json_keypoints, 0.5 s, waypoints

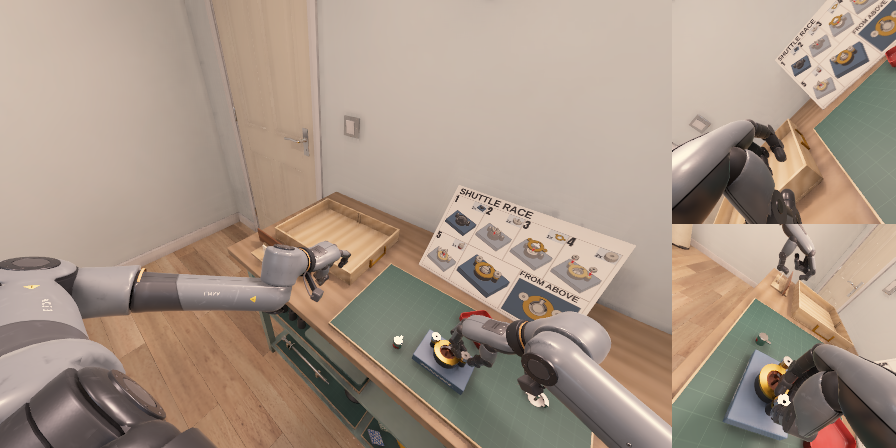R 527 -60 874, 0 0 -100, 43 90 0, 9, tips 17 35 122, 25 61 124, 6 61 123, -13 42 57. L 558 304 926, 34 6 -94, -92 21 -32, 20, tips 17 -21 108, 26 -72 109, 6 -44 75, -13 -40 66. Camera 126 44 1440, 71 41 -57, 50 -87 0
{"right": {"points": [526.8, -60.0, 994.3, 520.5, -73.5, 874.3, 533.2, -46.9, 874.3], "thumb": [17.2, 34.9, 122.4], "index": [24.8, 60.8, 123.7], "middle": [5.6, 60.9, 123.3], "ring": [-13.5, 42.0, 56.8]}, "left": {"points": [516.9, 296.1, 1038.7, 539.5, 307.9, 919.7, 576.7, 299.4, 932.8], "thumb": [17.2, -21.0, 107.8], "index": [26.2, -71.7, 108.7], "middle": [5.6, -43.9, 74.5], "ring": [-13.1, -40.0, 66.4]}}

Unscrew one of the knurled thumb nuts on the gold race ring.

{"right": {"points": [528.4, -61.1, 994.3, 530.3, -71.2, 874.3, 525.5, -51.8, 874.3], "thumb": [21.6, 65.8, 106.8], "index": [23.8, 44.2, 117.0], "middle": [5.6, 45.9, 116.1], "ring": [-13.3, 41.3, 56.9]}, "left": {"points": [516.8, 296.7, 1038.7, 539.1, 308.4, 919.6, 576.6, 299.9, 932.8], "thumb": [17.2, -20.5, 107.8], "index": [26.4, -71.7, 108.6], "middle": [5.6, -43.9, 74.6], "ring": [-13.2, -40.3, 66.2]}}
